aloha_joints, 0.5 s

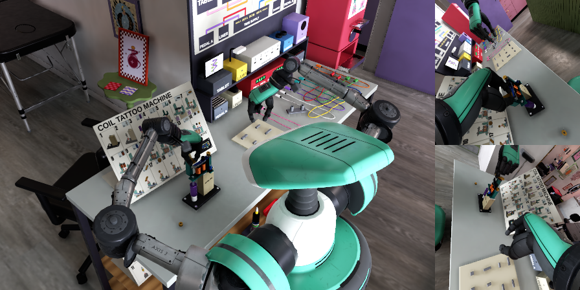R joints -15 91 39 104 118 -78 -38, 423 -366 1120, 0 0 -100, 59 81 0, 15, tips 15 26 125, 15 68 125, 6 43 74, -10 40 66, -21 39 59. L joints 101 24 -84 86 116 -65 -33, 465 -73 1095, -1 -5 -100, 5 100 -5, 1, tips 15 -35 124, 16 -56 125, 6 -45 63, -10 -43 56, -22 -42 51. Torso joints 279. Base. Camera -223 566 1950, 51 -56 -65, -74 -67 0
[1.766, 0.422, -1.466, 1.508, 2.024, -1.130, -0.580, 0.01, 0.015, -0.035, 0.124, 0.016, -0.056, 0.125, 0.006, -0.045, 0.063, -0.010, -0.043, 0.056, -0.022, -0.042, 0.051, -0.268, 1.591, 0.676, 1.810, 2.066, -1.365, -0.657, 0.15, 0.015, 0.026, 0.125, 0.015, 0.068, 0.125, 0.006, 0.043, 0.074, -0.010, 0.040, 0.066, -0.021, 0.039, 0.059, 0.279, 0.000, 0.000, 0.000]

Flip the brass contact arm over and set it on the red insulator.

[1.771, 0.421, -1.461, 1.507, 2.026, -1.137, -0.575, 0.00, 0.018, -0.055, 0.117, 0.019, -0.037, 0.117, 0.006, -0.045, 0.063, -0.010, -0.043, 0.056, -0.022, -0.042, 0.051, -0.268, 1.591, 0.676, 1.811, 2.066, -1.365, -0.657, 0.15, 0.015, 0.026, 0.125, 0.015, 0.068, 0.125, 0.006, 0.043, 0.074, -0.010, 0.040, 0.065, -0.021, 0.039, 0.059, 0.279, 0.000, 0.000, 0.000]
